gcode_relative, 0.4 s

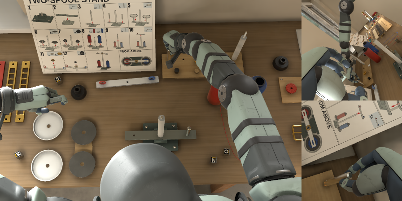R 666 -43 844, -1 1 -100, 87 50 0, 0, tips 13 30 104, 13 48 105, 6 37 55, -9 34 49. L 383 278 1073, 9 -41 -91, -19 89 -42, 28, tips 13 -11 90, 13 -67 91, 5 -36 62, -8 -34 55. Base. Camera 77 30 1935, 35 0 -94, -3 -100 -1

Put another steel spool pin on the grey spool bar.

T1 G91 G1 X-37.4 Y16.9 Z36.5 A0.0 B0.1 C-1.8 S0.0
T1 M100 (middle) 0.1 1.1 -2.3
T1 M100 (ring) 0.0 1.0 -1.3
T2 G91 G1 X0.0 Y0.0 Z0.0 A0.0 B0.0 C0.0 S27.5
